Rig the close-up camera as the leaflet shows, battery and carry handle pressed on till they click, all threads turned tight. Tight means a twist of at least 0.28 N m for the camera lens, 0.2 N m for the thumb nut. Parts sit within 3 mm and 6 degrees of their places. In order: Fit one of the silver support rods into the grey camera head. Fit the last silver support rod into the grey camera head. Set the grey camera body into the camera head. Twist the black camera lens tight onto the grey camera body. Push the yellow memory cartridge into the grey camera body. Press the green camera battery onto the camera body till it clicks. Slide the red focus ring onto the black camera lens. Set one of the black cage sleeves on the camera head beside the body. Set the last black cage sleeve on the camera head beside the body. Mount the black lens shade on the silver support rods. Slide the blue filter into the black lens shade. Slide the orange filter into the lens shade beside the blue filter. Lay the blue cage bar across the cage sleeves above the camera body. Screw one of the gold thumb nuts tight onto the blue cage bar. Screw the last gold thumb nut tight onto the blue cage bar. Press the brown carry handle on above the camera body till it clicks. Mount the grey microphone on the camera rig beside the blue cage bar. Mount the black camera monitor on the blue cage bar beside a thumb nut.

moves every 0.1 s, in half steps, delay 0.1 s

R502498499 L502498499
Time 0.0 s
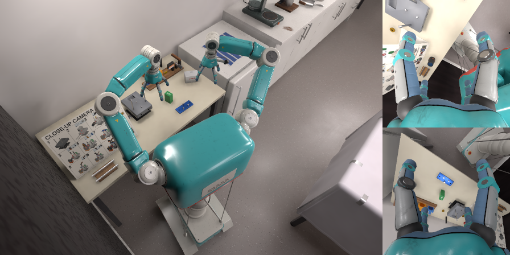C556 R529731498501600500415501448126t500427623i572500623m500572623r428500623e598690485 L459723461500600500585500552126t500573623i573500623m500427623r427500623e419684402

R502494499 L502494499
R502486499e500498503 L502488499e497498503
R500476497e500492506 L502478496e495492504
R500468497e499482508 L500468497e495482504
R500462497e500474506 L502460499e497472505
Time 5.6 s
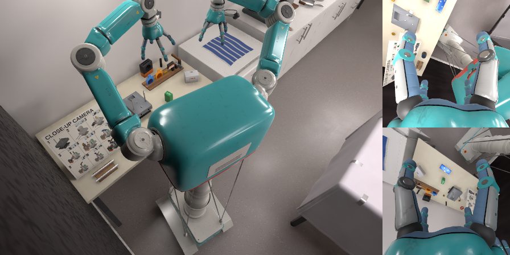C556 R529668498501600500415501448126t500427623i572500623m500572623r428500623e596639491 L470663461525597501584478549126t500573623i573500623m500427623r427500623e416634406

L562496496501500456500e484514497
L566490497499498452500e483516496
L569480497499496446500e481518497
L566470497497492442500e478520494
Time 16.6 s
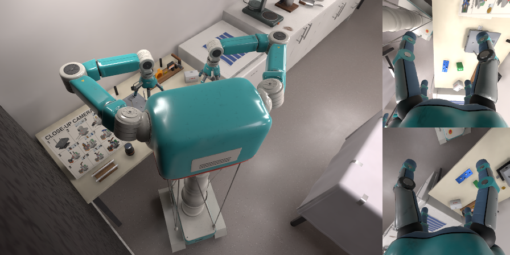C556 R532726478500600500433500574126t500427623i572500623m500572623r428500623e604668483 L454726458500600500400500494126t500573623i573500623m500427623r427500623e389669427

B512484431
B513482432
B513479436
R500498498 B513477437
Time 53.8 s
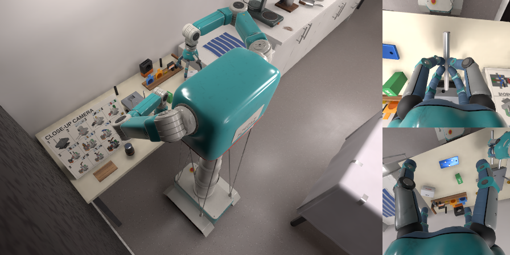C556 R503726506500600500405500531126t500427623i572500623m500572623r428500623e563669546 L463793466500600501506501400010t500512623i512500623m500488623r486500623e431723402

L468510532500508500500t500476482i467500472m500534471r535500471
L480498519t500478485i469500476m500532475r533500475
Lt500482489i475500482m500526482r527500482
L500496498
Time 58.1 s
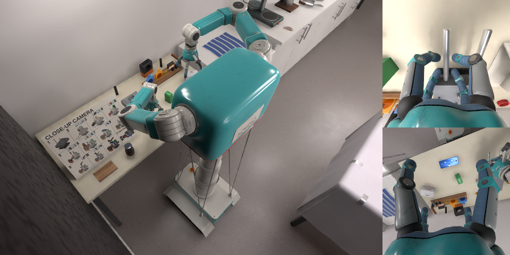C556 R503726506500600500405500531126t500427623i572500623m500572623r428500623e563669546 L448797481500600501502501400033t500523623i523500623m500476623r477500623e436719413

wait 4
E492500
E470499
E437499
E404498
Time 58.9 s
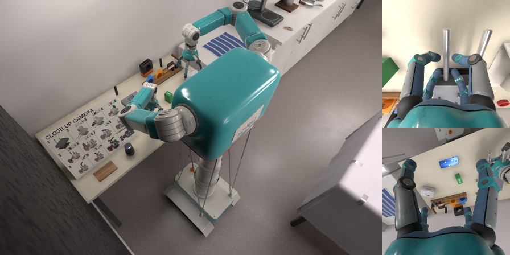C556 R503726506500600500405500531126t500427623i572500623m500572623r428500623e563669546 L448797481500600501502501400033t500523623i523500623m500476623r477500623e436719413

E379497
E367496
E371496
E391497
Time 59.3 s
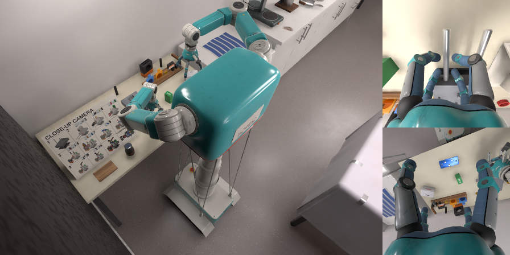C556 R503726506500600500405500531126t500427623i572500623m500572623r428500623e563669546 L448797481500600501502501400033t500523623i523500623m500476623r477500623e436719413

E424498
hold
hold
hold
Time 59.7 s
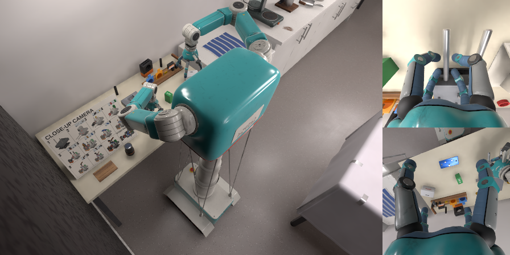C556 R503726506500600500405500531126t500427623i572500623m500572623r428500623e563669546 L448797481500600501502501400033t500523623i523500623m500476623r477500623e436719413

hold
hold
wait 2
R504518524500502500500t500508500i492500500m500492500r508500500 L503474499
R507538551t500512501i490500502m500490502r510500502 L501450498e475476495
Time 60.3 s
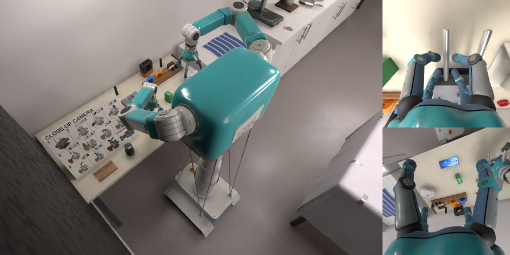C556 R503726506500600500405500531126t500427623i572500623m500572623r428500623e563669546 L448797481500600501502501400033t500523623i523500623m500476623r477500623e436719413

R509554571500506500500t500521504i468500504m500468504r532500504 L492432490
R509560578502506501500t500501499i497500499m500497499r503500499 L482424480
R508564580502508501500t500496498i503500497m500503497r497500497 L471416466
R509564582500508500500t500494497i509500496m500509496r491500496 L462410459
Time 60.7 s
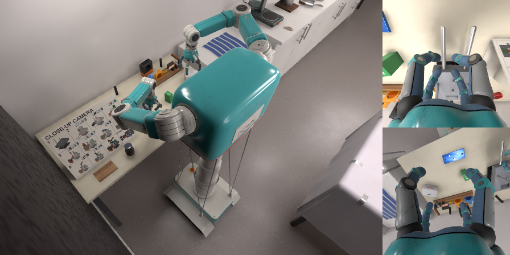C556 R504737520500600500406500534095t500444626i552500627m500552627r448500627e570674548 L446784479499600501502501400033t500523623i523500623m500476623r477500623e429714410

R509564582500510500500t500502499i499500499m500499499r500500499 L458410454
R509566582502510501500t500523500i468500498m500468498r532500498 L456412453498500499500
R510566581502510501500t500501500i501500500m500501500r499500500 L457412451
R508566580502510501500i509500499 L455414450
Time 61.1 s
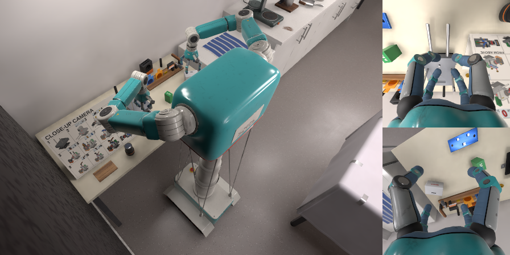C556 R506752538501600500408501540093t500445624i552500624m500552624r448500624e575680548 L437765470499600501502501400033t500523623i523500623m500476623r477500623e418705400

R508566580501510503500 L454414449
R509568578501508503500 L455416450498500499500
R509570578502508501500e482534491 L454416449e472446450
R507572574502508501500 L454418452
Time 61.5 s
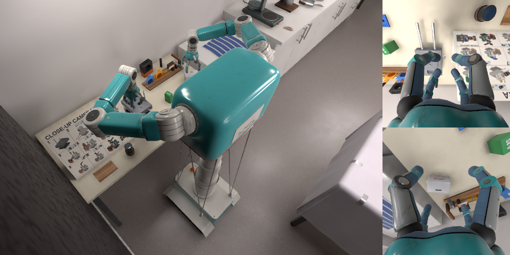C556 R508767555500600500411500546106t500440623i559500623m500559624r441500624e575688547 L427747459500600501501501400033t500523623i523500623m500476623r477500623e410696389

R507574570502508501500 L460430457
R508576561500506500500 L471446466
R506568541500504500500 L485468482
R502556520
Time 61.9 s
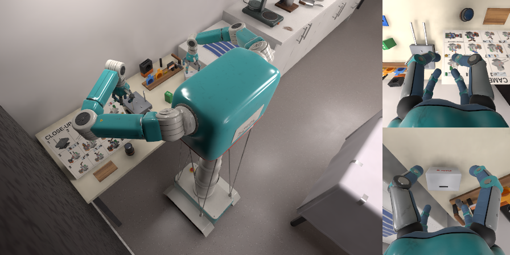C556 R509783570500600500414500551107t500440623i560500623m500560623r440500623e568697543 L419733450500600500501500400033t500523623i523500623m500476623r477500623e406686379

R503530507
R502508501 L501498498
hold
hold
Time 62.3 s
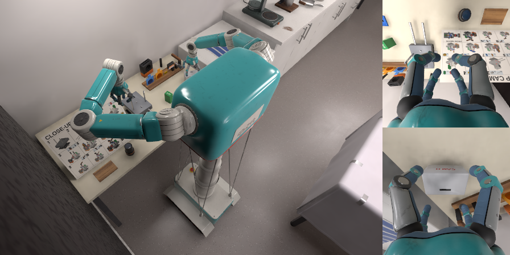C556 R509791573500600500414500551107t500440623i560500623m500560623r440500623e564703540 L418732449500600500501500400033t500523623i523500623m500476623r477500623e406686378

R504514498503502499500
R504532498503504499500
R504540498501504498500
R501536498
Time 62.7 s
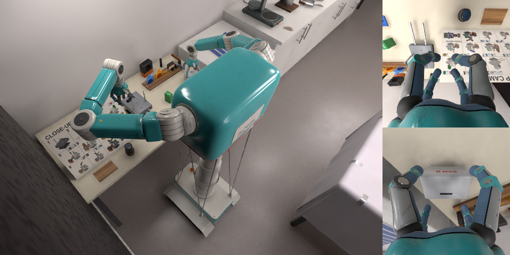C556 R510797573501600501415500553107t500440623i560500623m500560623r440500623e562706538 L418732449500600500501500400033t500523623i523500623m500476623r477500623e406686378

R501534498
R501530498
R501516498
hold
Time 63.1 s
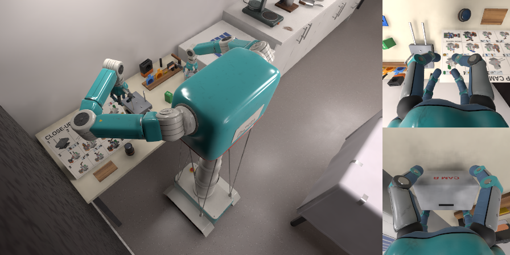C556 R510804572501600501415501553107t500440623i560500623m500560623r440500623e558710534 L418732449500600500501500400033t500523623i523500623m500476623r477500623e406686378

hold
Rt500506500i496500500m500496500r504500500
Rt500507500i495500500
Ri495500500m500496500r504500500
Rt500502500i495500500m500495500r505500500
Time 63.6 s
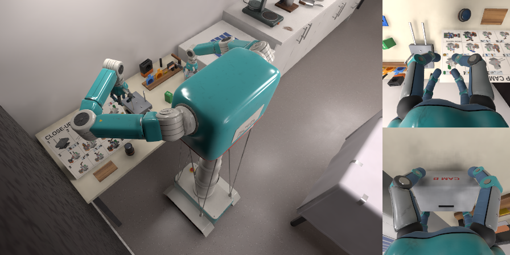C556 R510804572501600501415500553097t500446623i556500623m500557623r443500623e558711534 L418732449500600500501500400033t500523623i523500623m500476623r477500623e406686378

Ri495500500
Rt500501500i495500500m500495500r505500500
Rt500502500i495500500m500495500r505500500
Rt500503500i495500500m500495500r505500500
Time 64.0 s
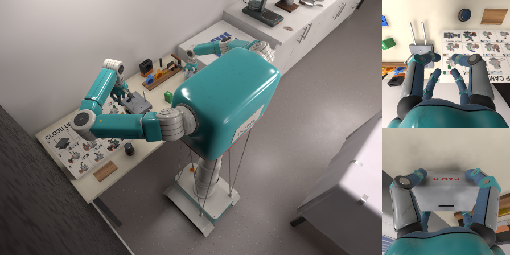C556 R510804572501600501415500553092t500447623i551500623m500552623r448500623e558711534 L418732449500600500501500400033t500523623i523500623m500476623r477500623e406686378

Rt500503500i495500500m500495500r505500500
Rt500503500i499500500m500495500r505500500
Rt500503500m500500499r499500500
Rt500504500m500501500r499500500
Rt500508500i485500499m500486499r514500499
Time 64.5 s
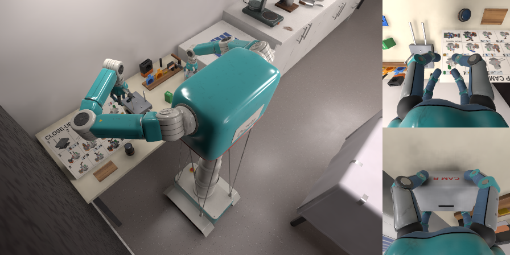C556 R510804572501600501415500553085t500450623i550500623m500549623r451500623e558711534 L418732450500600500501500400033t500523623i523500623m500476623r477500623e406686378

Rt500527495i458500489m500458488r542500488
Rt500543484i442500469m500442468r559500468
Rt500546479i439500462m500440461r560500461
Rm500441462
Rt500544480r559500462
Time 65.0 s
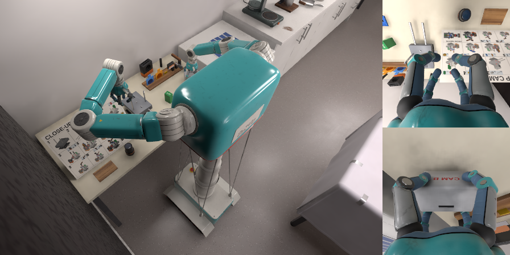C556 R510804572501600501415500553077t500455623i546500623m500545623r455500623e558711534 L418732450500600500501500400033t500523623i523500623m500476623r477500623e406686378

Ri441500463
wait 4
R500494500
hold
hold
R501468498
R501438498e537458536
R502410501e544438543
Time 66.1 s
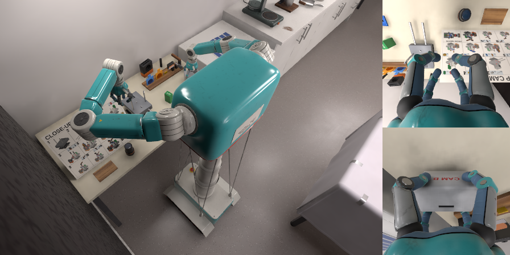C556 R510800572501600501415500553077t500455623i546500623m500545623r455500623e559710535 L418732450500600500501500400033t500523623i523500623m500476623r477500623e406686378

R501392498
R501382498
R502388497
R501406498
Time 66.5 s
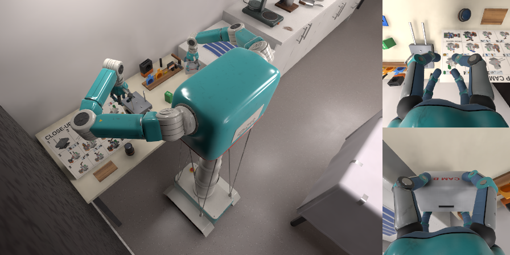C556 R510779572501600501415500553077t500455623i545500623m500545623r455500623e568697543 L418732450500600500501500400033t500523623i523500623m500476623r477500623e406686378

R501426498
R501456498
hold
hold
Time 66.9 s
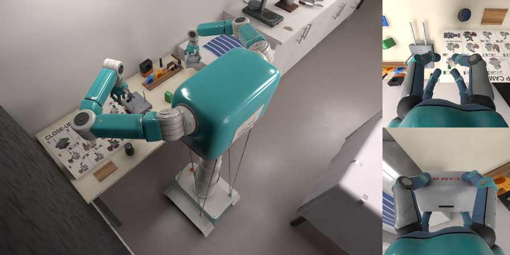C556 R510768572501600501415500553077t500455623i545500623m500545623r455500623e573689546 L418732450500600500501500400033t500523623i523500623m500476623r477500623e406686378

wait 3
R502494497
hold
R502494497i441501463r559501463
Ri441501463r559501463
Ri441501463r559501463
Ri441501463r559501463 B500500501
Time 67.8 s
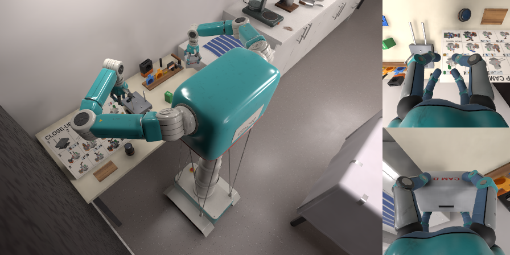C556 R510768572501600501415500553077t500455623i545500623m500545623r455500623e573689546 L418732450500600500501500400033t500523623i523500623m500476623r477500623e406686378

Ri441501463r559501463 B501500507
Ri441501463r559501463 B503500520
R498492496i441502463r559502463 B504500535
Ri441502463r559502463 L500498496 B506501548
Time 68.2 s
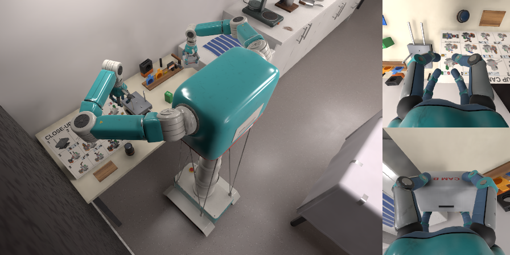C556 R502768572501600501413500549077t500455623i545500623m500545623r455500623e566689549 L416732445500600500507500400033t500523623i523500623m500476623r477500623e407686373

Ri441502463r559502463 L499498494 B508503557
R497494500i441502463r559502463 B509505564
Ri441502463r559502463 B509507567
Ri441502463r559502463 B510510566
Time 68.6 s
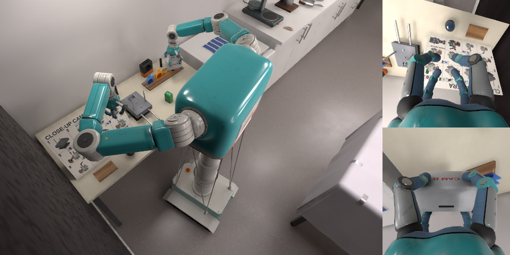C556 R473768566501600501406500533076t500455623i545500623m500545623r455500623e545689554 L412732426500600500524500403033t500523623i523500623m500476623r477500623e414686357

Ri441502463r559502463 B510513561
Ri441502463m499441463r559502463 B510516554
Ri441502463m499441463r559502463 B510518548
R500492497i441502463m499441463r559502463 B509521538
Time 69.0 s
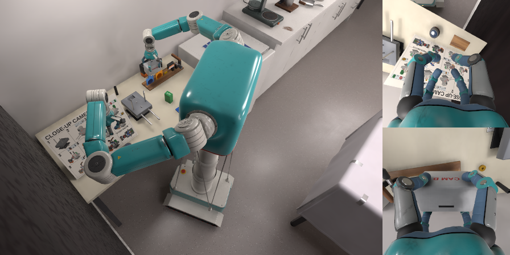C556 R440768554500600501401500512077t500455623i545500623m500545623r455500623e511689557 L410732403500600500544500410033t500523623i523500623m500476623r477500623e428686336

Ri441502462m499441462r559502462 B508523527
Ri441502462m499441462r559502462 B507524517
R504492500i441502463m499441463r559502462 B505525504
R507492501i441502463m499441463r559502462 L504496500
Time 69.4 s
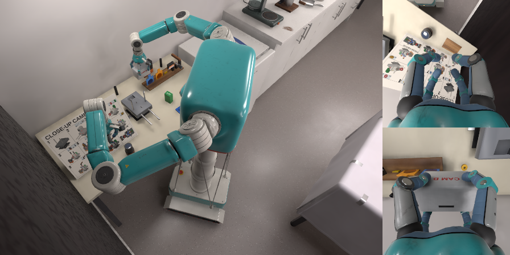C556 R427768547501600501400501503077t500455623i545500623m500545623r455500623e494689556 L410732395500600500552500414033t500523623i523500623m500476623r477500623e436686327

Ri441502463m499441463r559502462
R504492498i441502463m499441463r559502462
Ri441502463m499441463r559502462
Ri441502463m499441463r559502462
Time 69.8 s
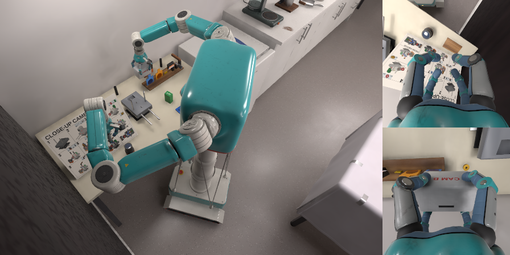C556 R428768547500600501400500504077t500455623i545500623m500545623r455500623e495689557 L410732395500600500551500414033t500523623i523500623m500476623r477500623e435686327

Ri441502463m499441463r559502462
Ri441502463m499441463r559502462
Ri441502463m499441463r559502462
Ri441502463m499441463r559502462
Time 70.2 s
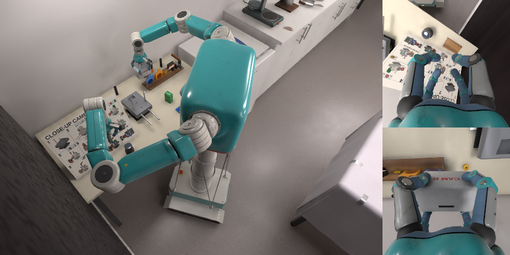C556 R428768547500600501400500504077t500455623i545500623m500545623r455500623e495689556 L410732395500600500551500414033t500523623i523500623m500476623r477500623e435686328

R502490499t500544481i441502463m499441463r559502462 B500500500
R502466499500506500500i441502463m499441463r559502462
R504432495500516500500i441502463m499441463r559502462
R503404494500528500500i441502463m499441463r559502462
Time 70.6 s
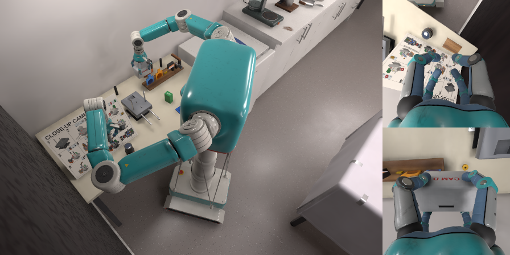C556 R429762547501600501400500509076t500455623i545500623m500545623r455500623e496686558 L411732395500600500551500414033t500523623i523500623m500476623r477500623e436686327

R499396482500536500500i441502463m499441463r559502462
R499404457500542500500i441503463m499441463r559502462
R502420428500546500500i441503463m499441463r559503462
R501446406500552500500i441503463m499441463r559503462e479478487 L504496498
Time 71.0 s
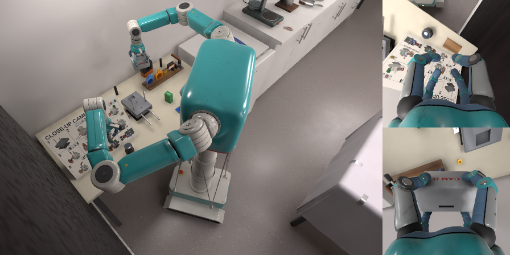C556 R428745541501600501406500534076t500455623i545500623m500545623r455500623e497679559 L410732395500600500551500414033t500523623i523500623m500476623r477500623e435686327

R498470396500556500500i441503463m499441463r559503462e466490475
R496488390500556500500i441503463m499441463r559503462e459502468
R496494390498558501500i441503463m499441463r559503462e456510462
R498502389498558501500i441503463m499441463r559503462e457510460
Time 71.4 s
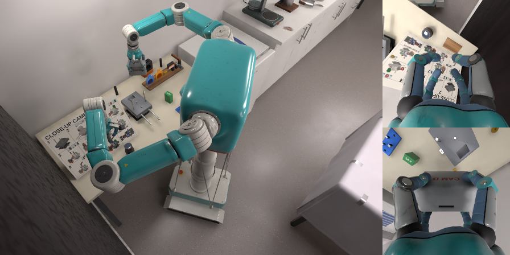C556 R426741516501600501431500572077t500455623i545500623m500545623r455500623e488677553 L410732395500600500551500414033t500523623i523500623m500476623r477500623e435686328

R499506391500558500500i441503463m499441463r559503462 L505496497
R499530402500556500500i441503463m499441463r559503462
R498558421500554500500i441503463m499441463r559503462
R501586452500550500500i441503463m499441463r559503462
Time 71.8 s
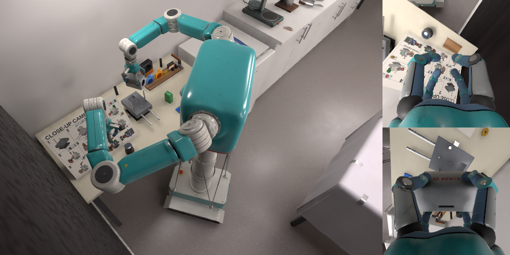C556 R426749495501600501466500594077t500455623i545500623m500545623r455500623e479683542 L410732395500600500551500414033t500523623i523500623m500476623r477500623e435686328

R502596478498546501500i441503463m499441463r559503462
R502598495498540501500i441503463m499441463r559503462
R502592499500532500500t500543481i441503463m499441463r559503462
R502574499501522502500i441503463m499441463r559503462
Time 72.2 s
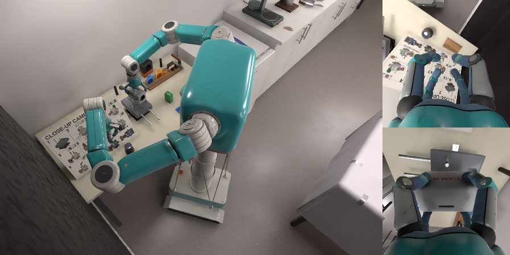C556 R425768493501600500492500600077t500455623i545500623m500545623r455500623e479693538 L410732395500600500551500414033t500523623i523500623m500476623r477500623e435686328

R502550499501510502500i441503463m499441462r559503462
R503524501500504500500i441503463m499441462r559503462e500510491
Ri441503463m499441462r559503462e498500497
Ri441503463m499441462r559503462
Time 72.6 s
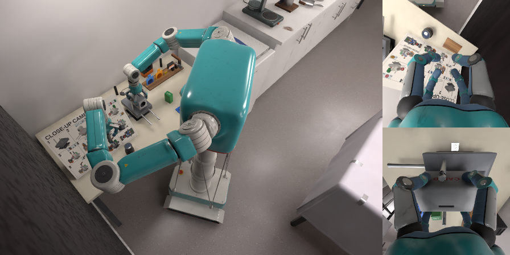C556 R426778493501600500500500600077t500455623i545500623m500545623r455500623e479701534 L410732395500600500551500414033t500523623i523500623m500476623r477500623e435686327

R502492499i441503463m499441462r559503462
Ri441503463m499441462r559503462
Ri441503463m499441462r559503462
Ri441503463m499441462r559503462
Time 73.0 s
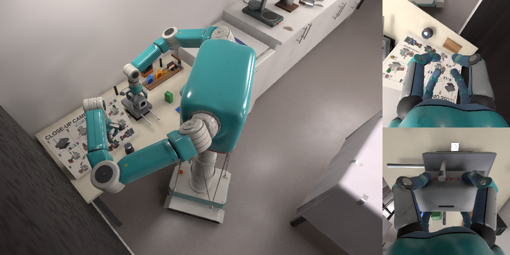C556 R425778493501600500500500600077t500455623i545500623m500545623r455500623e479701534 L410732395500600500551500414033t500523623i523500623m500476623r477500623e435686328

Ri441503463m499441462r559503462
Ri441503463m499441462r559503462
Ri441503463m499441463r559503462
Rt500543482i441503463m499441463r559503462
